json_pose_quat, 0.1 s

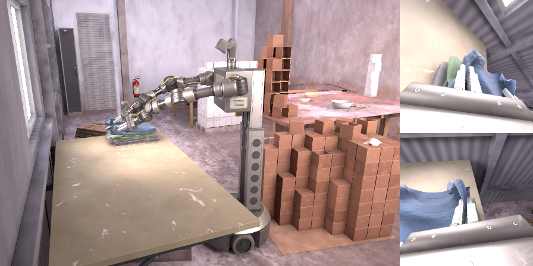R 873 -221 918, 86 10 -51, 23 -95 21, 6. L 826 -23 912, 90 -6 -43, 20 -83 53, 7. Base. Camera 639 2104 1467, -17 -95 -27, -98 17 0
{"right": {"position": [0.873, -0.221, 0.918], "rotation": [0.033, 0.854, 0.153, 0.496], "gripper": 0.006}, "left": {"position": [0.826, -0.023, 0.912], "rotation": [0.181, 0.815, 0.231, 0.500], "gripper": 0.007}, "base": [0.000, 0.000, 0.000]}

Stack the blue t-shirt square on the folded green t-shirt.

{"right": {"position": [0.875, -0.228, 0.915], "rotation": [0.033, 0.852, 0.154, 0.500], "gripper": 0.028}, "left": {"position": [0.825, -0.017, 0.908], "rotation": [0.170, 0.820, 0.226, 0.498], "gripper": 0.022}}
